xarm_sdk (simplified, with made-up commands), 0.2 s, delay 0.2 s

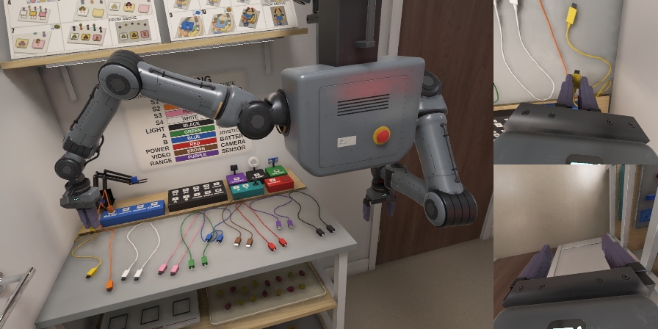R 175 -260 691, 0 0 -100, 0 100 0, 94. L 158 792 911, -2 1 -100, 27 96 0, 15. Base. Camera -727 391 1431, 90 -13 -41, -19 -98 -10
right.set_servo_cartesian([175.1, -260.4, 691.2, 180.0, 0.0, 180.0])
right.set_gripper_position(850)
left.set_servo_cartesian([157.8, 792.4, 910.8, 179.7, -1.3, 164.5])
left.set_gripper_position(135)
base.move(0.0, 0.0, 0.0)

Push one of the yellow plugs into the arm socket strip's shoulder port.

right.set_servo_cartesian([175.0, -260.3, 691.4, 180.0, 0.0, 180.0])
left.set_servo_cartesian([211.7, 771.6, 931.3, 179.9, 15.5, 170.7])
left.set_gripper_position(0)
base.move(0.0, 0.1, 0.0)
